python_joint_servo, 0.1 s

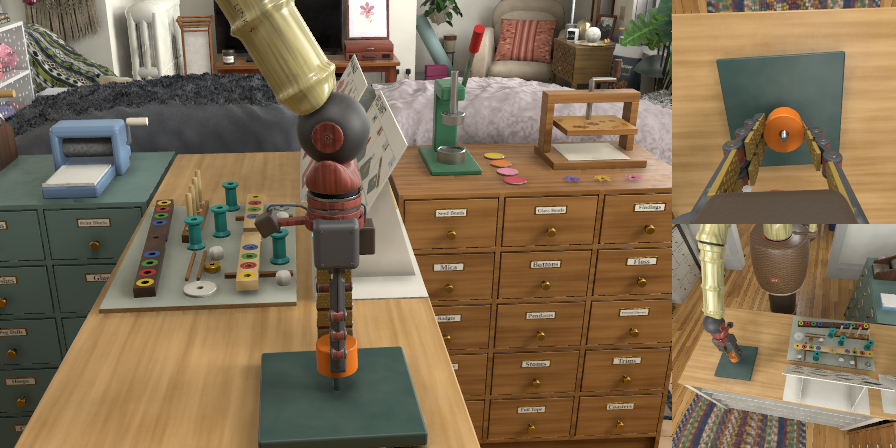R joints 12 54 29 66 0 31 -12, 684 -133 88, 0 0 -100, 2 -100 0, 49. Torso joints 429. Base. Camera 659 -956 574, 3 93 -37, 100 -4 -1
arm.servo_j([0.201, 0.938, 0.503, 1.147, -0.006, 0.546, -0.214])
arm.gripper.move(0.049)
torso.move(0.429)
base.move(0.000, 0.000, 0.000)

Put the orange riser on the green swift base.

arm.servo_j([0.202, 0.983, 0.505, 1.118, -0.002, 0.527, -0.218])
arm.gripper.move(0.043)
